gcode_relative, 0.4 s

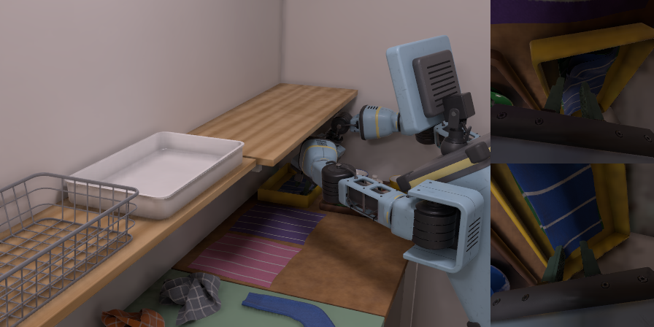R 775 -306 63, 42 6 -90, 90 13 43, 26. L 714 -119 58, 41 -31 -86, 91 6 41, 26. Base. Camera -436 1552 842, 61 -72 -33, -76 -65 0

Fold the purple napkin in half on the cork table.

T1 G91 G1 X-7.4 Y2.2 Z17.1 A1.1 B-7.7 C0.0 S25.9
T2 G91 G1 X-7.2 Y7.5 Z18.0 A0.4 B-7.0 C0.5 S26.1
